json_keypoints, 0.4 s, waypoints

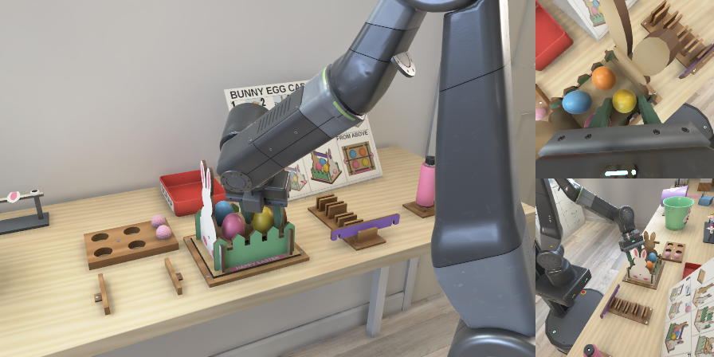R 507 108 864, 34 -27 -90, -62 -79 1, 48. Base. Camera -161 417 1269, 83 -39 -40, -43 -90 1
{"arm": {"points": [465.7, 140.8, 971.5, 527.7, 134.5, 863.5, 485.8, 81.2, 863.8]}, "base": [0.0, 0.0, 0.000]}

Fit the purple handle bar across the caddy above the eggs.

{"arm": {"points": [435.8, 139.1, 1015.0, 497.8, 131.6, 907.0, 454.8, 79.2, 907.3]}, "base": [0.0, -0.1, 0.000]}
